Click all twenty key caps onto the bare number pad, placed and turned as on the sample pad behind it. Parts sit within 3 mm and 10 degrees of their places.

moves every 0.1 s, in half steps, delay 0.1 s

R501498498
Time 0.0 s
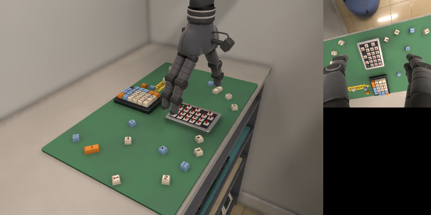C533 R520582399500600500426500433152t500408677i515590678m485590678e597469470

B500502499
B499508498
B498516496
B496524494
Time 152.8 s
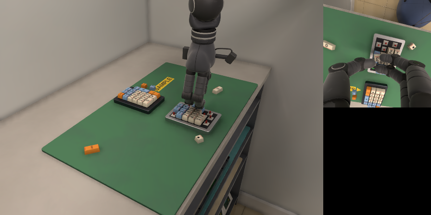C533 R525598411500600501456501410005t500484659i515515661m485507658e626481425

R508502475498524499500e499476496
R504500489498510499500e503494499
R501498496
hold
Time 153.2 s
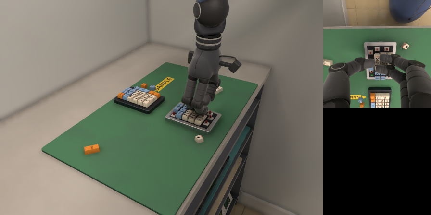C533 R527600407500600500441500419005t500484659i515515661m485507658e625474423

hold
R499502496
R497508495
R497510497
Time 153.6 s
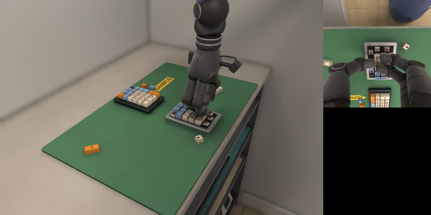C533 R527600407500600500442500419005t500484659i515515661m485507658e626474423

R499508497
R501506498
R501504498t500504498i500494497
Rt500501499i500498499
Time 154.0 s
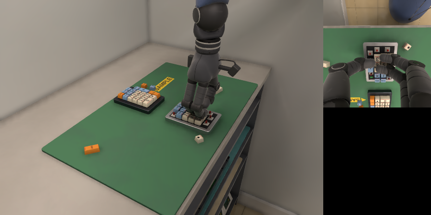C533 R526602407500600500442500419005t500484659i515515661m485507658e625476424

Rt500499500i500501500m500501500
Rt500498500i500503500m500503500
Rt500496500i500504500m500504500
Rt500495500i500506500m500505500
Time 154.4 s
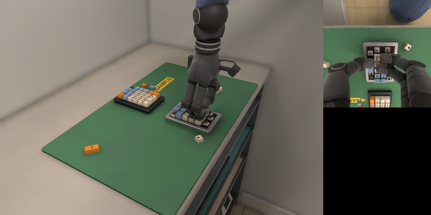C533 R527603407500600500442500419007t500483659i515516661m485509658e625476424

Rt500497500m500508501
hold
Rt500501499i500501499m500505501
Rt500501500m500503501
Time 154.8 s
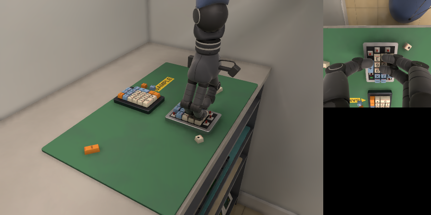C533 R527603407500600500442500419017t500479659i515520661m485516659e625476424

R499496497t500499500i500501499m500504501
R499490497
R499484497i500500501
R499486496i500499500
